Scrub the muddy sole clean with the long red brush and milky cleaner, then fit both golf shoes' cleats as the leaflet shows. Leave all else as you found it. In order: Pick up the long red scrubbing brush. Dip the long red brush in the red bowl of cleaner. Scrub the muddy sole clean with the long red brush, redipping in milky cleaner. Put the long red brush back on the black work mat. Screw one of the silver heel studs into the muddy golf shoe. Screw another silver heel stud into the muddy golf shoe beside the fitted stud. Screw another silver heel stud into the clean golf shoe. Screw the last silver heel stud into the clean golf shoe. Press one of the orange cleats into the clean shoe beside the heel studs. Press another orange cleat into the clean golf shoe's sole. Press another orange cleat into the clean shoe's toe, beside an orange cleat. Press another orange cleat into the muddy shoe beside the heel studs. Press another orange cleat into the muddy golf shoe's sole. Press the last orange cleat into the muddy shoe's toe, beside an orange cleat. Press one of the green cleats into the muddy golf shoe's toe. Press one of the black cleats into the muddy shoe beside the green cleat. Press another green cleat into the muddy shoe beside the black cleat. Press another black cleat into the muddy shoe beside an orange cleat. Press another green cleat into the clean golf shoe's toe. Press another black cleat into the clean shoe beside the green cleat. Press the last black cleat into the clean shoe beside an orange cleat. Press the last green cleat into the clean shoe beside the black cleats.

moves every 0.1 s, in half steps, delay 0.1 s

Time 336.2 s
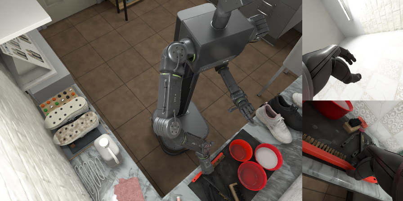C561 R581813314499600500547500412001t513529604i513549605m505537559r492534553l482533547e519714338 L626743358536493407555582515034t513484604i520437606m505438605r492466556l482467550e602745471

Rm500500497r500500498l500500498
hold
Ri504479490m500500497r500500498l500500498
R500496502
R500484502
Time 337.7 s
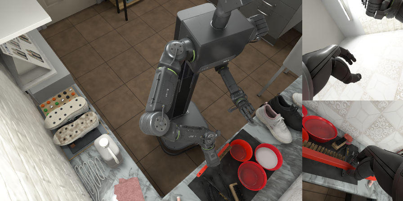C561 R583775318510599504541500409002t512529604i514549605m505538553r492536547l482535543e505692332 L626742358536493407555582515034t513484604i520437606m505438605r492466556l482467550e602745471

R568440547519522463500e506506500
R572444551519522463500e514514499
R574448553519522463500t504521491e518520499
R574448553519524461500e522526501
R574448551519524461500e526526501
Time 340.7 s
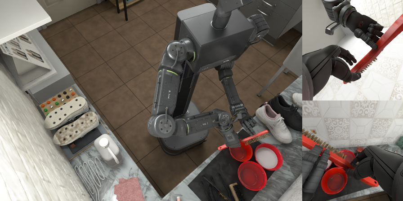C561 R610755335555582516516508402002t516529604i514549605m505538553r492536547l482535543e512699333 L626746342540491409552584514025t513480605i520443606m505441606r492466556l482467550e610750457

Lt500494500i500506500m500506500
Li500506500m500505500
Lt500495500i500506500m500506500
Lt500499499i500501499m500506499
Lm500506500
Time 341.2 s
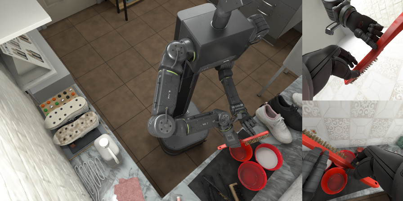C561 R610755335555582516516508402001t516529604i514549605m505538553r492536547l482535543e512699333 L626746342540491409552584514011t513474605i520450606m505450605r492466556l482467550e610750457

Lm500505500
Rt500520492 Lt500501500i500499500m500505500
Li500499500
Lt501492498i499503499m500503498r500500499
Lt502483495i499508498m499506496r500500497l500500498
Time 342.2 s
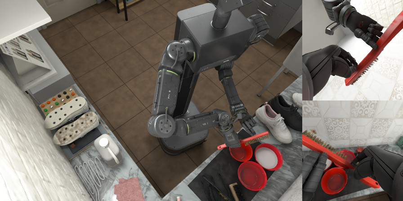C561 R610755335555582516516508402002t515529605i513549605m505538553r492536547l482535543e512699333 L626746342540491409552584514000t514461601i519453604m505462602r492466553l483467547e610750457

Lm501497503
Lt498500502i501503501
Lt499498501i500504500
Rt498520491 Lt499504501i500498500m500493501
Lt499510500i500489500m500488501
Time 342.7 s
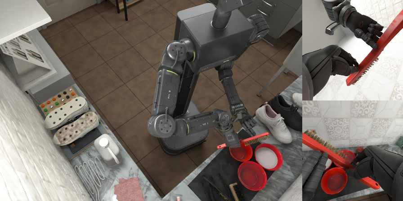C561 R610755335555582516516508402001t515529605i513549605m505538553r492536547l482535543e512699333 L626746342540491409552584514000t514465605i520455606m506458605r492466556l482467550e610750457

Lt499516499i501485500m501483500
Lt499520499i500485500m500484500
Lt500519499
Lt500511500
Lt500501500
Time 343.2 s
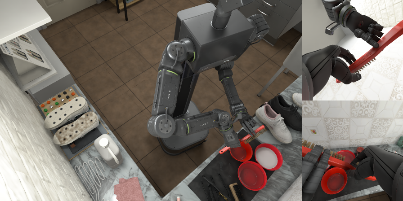C561 R610755335555582516516508402001t510529604i513549605m505538553r492536547l482535543e512699333 L626746342540491409552584514037t513488604i520438605m506438605r492466556l482467550e610750457

Rt504520492
L498498504t500496501
L496500510
Rt506521492 L493500518e505500516
L491500524e509498522
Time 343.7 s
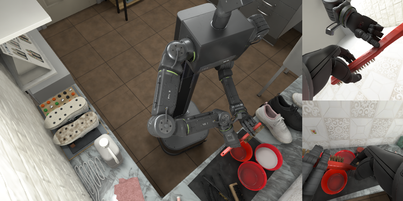C561 R610755335555582516516508402001t509529604i513549605m505538553r492536547l482535543e512699333 L626746343540491409552584514034t513484605i520438605m506438605r492466556l482467550e609750458

L491500524e509498522
L493500518e507498514
hold
hold
hold
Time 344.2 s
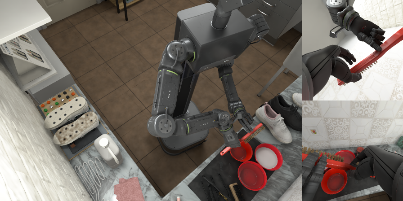C561 R610755335555582516516508402002t510529604i513549605m505538553r492536547l482535543e512699333 L624747346540491409552584514034t513484605i520438605m506438605r492466556l482467550e611750461

L500502496494492502500e489502486
L500504492490484504500e481502475
Rt506521492i504479490 L500506488488480504500e477502467
L500506490490482504500e479500469
L500504494492488502500e487500478
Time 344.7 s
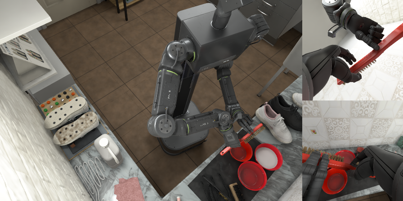C561 R610755335555582516516508402002t511529604i514549605m505538553r492536547l482535543e512699333 L624747345548487413549586514034t513484605i520438605m506438605r492466556l482467550e607750457

L500500498496492502500
hold
hold
hold
Lt500496500i500503500m500503500
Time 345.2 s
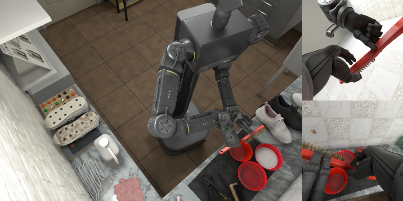C561 R610755335555582516516508402002t512529604i514549605m505538553r492536547l482535543e512699333 L624748344551486415547587514034t513484605i520438605m506438605r492466556l482467550e606750455

Lt500494500i500505500m500505500
Li500506500m500505500
Lt500494500i500506500m500505500
Lt500494500i500506500m500505500
Rt506521491 Li500506500m500505500
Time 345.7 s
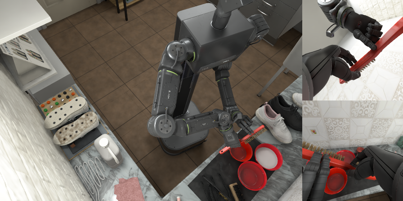C561 R610755335555582516516508402002t512529604i514549605m505538553r492536547l482535543e512699333 L624748344551486415547587514019t513476605i520445606m506444605r492466556l482467550e606750455

Lt500494500i500506500m500505500
Lt500499500i500501500
Lt501489497i499505498m500504498r500500499
Lt502481493i498508497m499507496r500500497l500500498
Lt502474490i498512496m499510495l501500498
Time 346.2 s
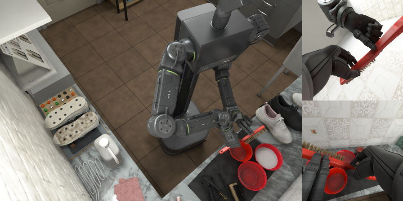C561 R610755335555582516516508402002t513529604i514549605m505538553r492536547l482535543e512699333 L625748344551486415547587514015t513474605i520447606m506447605r492466555l482467550e606750455

Lt502476490
Li498513495m499511495r500500498l501500498
Lr500500498
Lt503477491r500500498l500500498
hold
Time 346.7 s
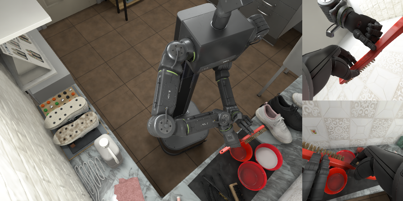C561 R610755335555582516516508402002t513529604i514549605m505538553r492536547l482535543e512699333 L624748344551486415547587514014t512474605i520448605m504447605r492466551l483467546e606750455

Lr500500498l500500498
R500500502t502511497i501489496
Rt500501500i500499500
Rt500499500i500501500 Lr500499498l500499499
Rt500499500i500502500
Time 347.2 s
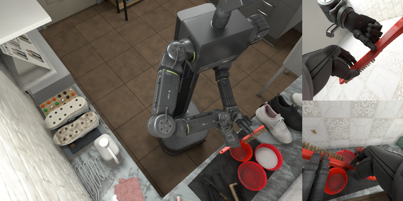C561 R610756335555582516516508402004t512527605i514550606m505538553r492536547l482535543e512700333 L624748344551486415547587514014t512474605i519448605m504447605r492466549l482467545e606750455

Rt501499500i500502500
Rt501498500i500503500
Rt501492500i500509500m500499503r500500501l500498502 Lr499499499l500499499
Rt500490500i500511500r500499505l500499502
Ri499509500m500499506l501498504
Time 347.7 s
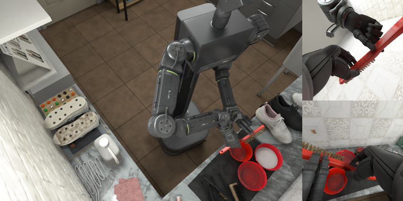C561 R610756335555582516516508402014t513520605i514558606m505537555r492535549l481534544e512700333 L624748344551486415547587514014t512474605i519448605m504447605r491465547l482465543e606750455

Rm500499506r500499503
Rm500500505r500500502l500500502
Rm500500503r500500502l500500501
Rl500500501
Rm500500501r500500502l500500501
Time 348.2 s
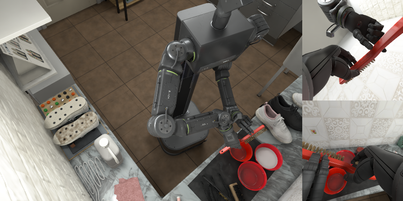C561 R610756335555582516516508402021t513516605i513563606m505536561r492534553l482533548e512700333 L624748344551486415547587514014t512474605i519448605m504447605r491465547l482465543e606750455

R494488500l500500501
R482472499l500500501
R466456491r500499501l500500501
R447450482e442458504
R437456474l501500501e428454509
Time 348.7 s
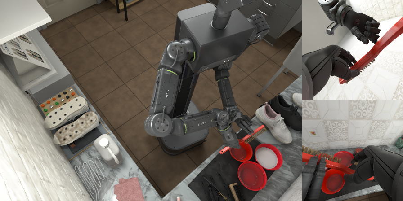C561 R605750333555582515516508402021t513516605i513563606m505536562r492534555l482533549e506696333 L625748344551486415547587514014t512474605i519448605m504447605r491465547l482465543e606750455

R435468470
R449482476
hold
R490496496
hold
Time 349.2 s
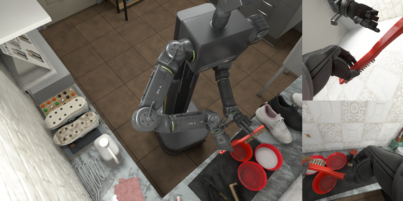C561 R596746329555582516516508402021t513516605i513563606m505536562r492533555l483533550e496690335 L624748344551486415548587514014t512474605i519448605m504447605r491465547l482465543e606750455

hold
hold
R496496502492496504500 L506494504504506508500e521502513
R492494502484488507500 L512490504511512514500
R488492502476482513500 L520484505517520521500e549502534
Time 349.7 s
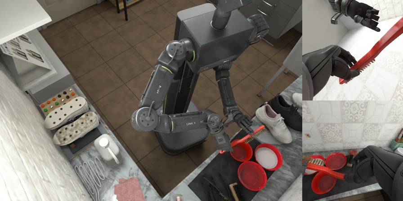C561 R595746329553584514518505402021t513516605i513563606m505536562r492533555l483533550e495690335 L625747344549489414545588515014t512474605i519448605m504447605r491465547l482465543e608750457

R484492505471478515500 L524480505521524525500
R482492505467476517500 L526478505525528525500
R480492505467474517500 L524478503529530521500
R480490503467472517500 L524478503531532517500
R480492505467472517500 L524480503531534513500
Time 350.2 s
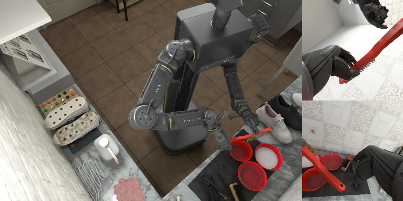C561 R591744328541591502536486408021t513516605i513563606m505536562r492533555l483533550e493687336 L630744344531513406534591524013t512474605i519448605m504447605r491465547l482465543e622750465

R482492505465472517500 L522480503532534507500
R482492505465474517500e488484502 L522482503532534501500
R482492505465474517500 L520482501534534497500
R480492503467474517500 L520482501534534495500
R478492503467474517500 L518482501534532493500t502476491r500499500
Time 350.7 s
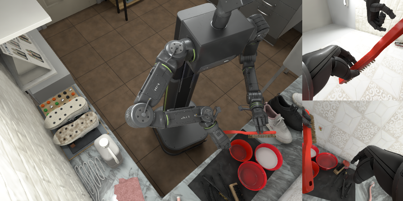C561 R587743328531594486556470422021t513516605i513563606m505536562r492533555l483533550e490685337 L633741344507537407540584536013t512474605i519448605m504447605r491465547l482465543e651744466

R478492503467474517500 L518482501536530491500
R478492505467474517500 L516482501536530489500
R478494505467472517500 L516482501538530489500
R478494505467472517500 L516482501538528491500
R478494503467474517500 L520484501540526492500
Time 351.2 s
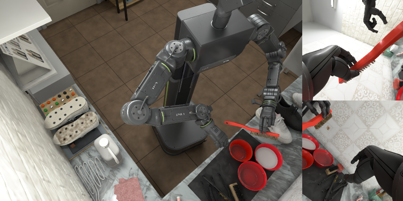C561 R582741328523592468573462444021t513516605i513563606m505536562r492533555l483533550e485683340 L636738344492560420555569546014t511474605i519448605m504447605r491464547l482465543e682723457

R480494505469476515500 L520484503538522497500
R482494505472478513500 L520486503536518499500
R482496503474480511500e482490511 L516486503532516501500
R484496503476482511500 L514486503530516501500
R482496503476482511500 L512486502530514503500
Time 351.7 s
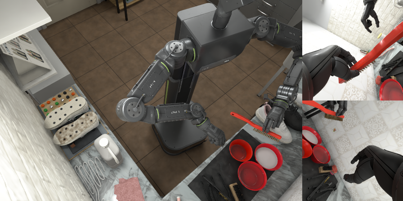C561 R578740328521586453585460465021t513516605i513563606m505536562r492533555l483533550e481682342 L639736345483578439563556554014t511474605i519448605m504447605r491464547l482465543e697694445

R482496503474480513500e481502517 L516486501532514505500
R480494503471478515500e473508523 L518486499536514509500
R478496505469476515500e471504525 L522484501538514511500e477342413
R476494503467474517500e469500525 L522484501536512511500e471376429
R476496503467472517500e467502529 L518486501530510507500e476424451
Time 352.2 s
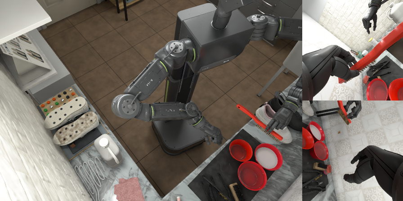C561 R574739328521576439593465488021t513516605i513563606m505536562r492533555l483533550e476682347 L643734345472588462564547560014t511474605i519448605m504447605r491464547l482465543e696663429

R476494503467474517500e467504531 L508492502520508503500e485462471
R478494505467474517500 Le493484486
R478494503465474517500 L500498504504502500500t504476491m501510496
R476496503465472517500
R476496503467472517500e467498535 L500500502
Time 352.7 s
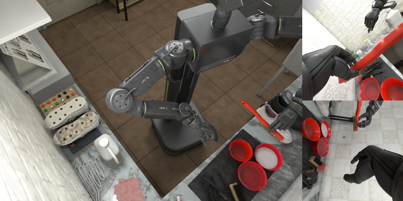C561 R570738328525562425596477514021t513516605i513563606m505536562r492533555l483533550e469682353 L644733346469591471566542563014t511474605i519448605m506447605r491464547l482465543e695659426

R476496503467472517500
R476496501467474515500
R476496501467476515500 L498498502
R478496501470478513500
R484496501476482511500
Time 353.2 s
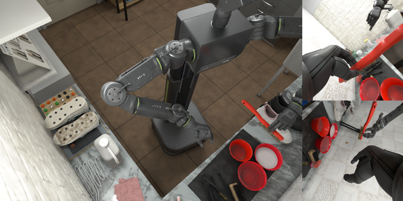C561 R565737327534546418593495535021t513516605i513563606m505536562r492533555l483533550e463681361 L644733345469591471566542562014t512474605i520448605m506447605r491464547l482465543e695659426

R490496502 Lt505476490
hold
R498498502498498502500
hold
hold
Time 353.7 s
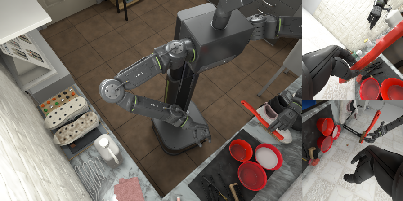C561 R564736327537542417591500540021t513516605i513563606m505536562r492533555l483533550e462681363 L644733345469591471566542562013t513474605i520448605m506447605r491464547l482465543e695659426

hold
hold
Rt500497501i500505500m500501503
Rt499483501i501520498m499507517r499500508l500500502
Rt499469496i502532494m498533534r498514531l499502520
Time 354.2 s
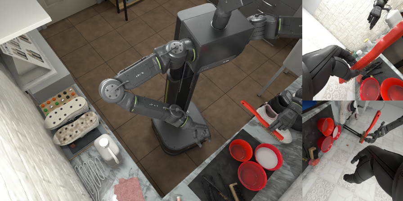C561 R564736327537542417591500540028t513511606i513568606m506537566r492533557l483533550e462681363 L644733345469591471566542562013t513474605i520448605m506447605r491464547l482465543e695659426

Rt500460486i504538488m497559530r496548541l496526537
Rt499468484i504530485m496565513r498569528l492560528
Rm501543499r499566503l491568504
Rt500492493m502519495l495548486
Ri501503498m502509496r501515492l499521484
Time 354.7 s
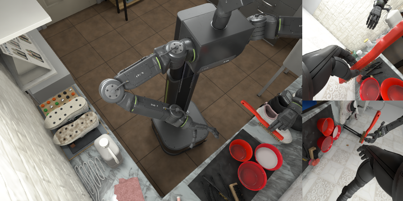C561 R564736327537542417591500540080t511470590i517609590m503605594r489606591l474598578e462681363 L644733345469591471566542562013t513474605i520448605m506447605r491464547l482465543e695659426

Rr500505497l500507492 L500500502
Rt501500499r500502499l500504496 L504506500502494504500
L510516496506484508500
L516528489510474512500
L521536485515466513500
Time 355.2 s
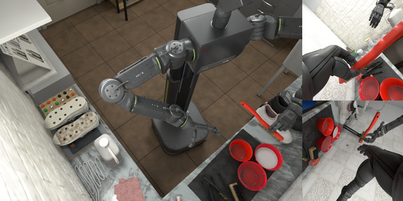C561 R564736327537542417591500540080t513469589i518610590m503610591r489611588l474605569e462681363 L645736344468590471559543568013t513474605i520448605m506447605r491464547l482465543e695662427

L523542483517462515500
L525544483517460517500
L525544483517460517500
L525544483517460517500
L525544483517460517500
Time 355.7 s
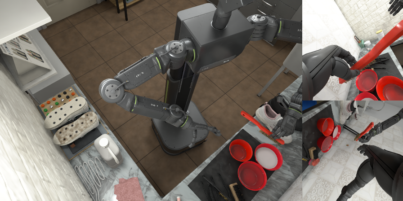C561 R564736327537542417591500540080t513469589i518610590m503611591r489611588l474605570e462681363 L650745340465590474533538586013t513474605i520448605m506447605r491464547l482465543e697673428

L525544483515460517500
L525544483515460517500
L527544483517458515500
L525544483517458515500
L527544483517458517500
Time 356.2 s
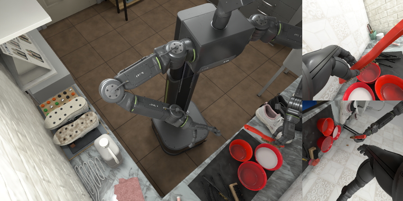C561 R564736327537542417591500540080t513469589i518610590m503611591r489611588l474605570e462681363 L655755336462589474502529596013t513474605i520448605m506447605r491464547l482465543e696689432

L527544483515460517500
L527544483515460517500
L525544483517458517500
L525544483517458517500
L523546483517458515500
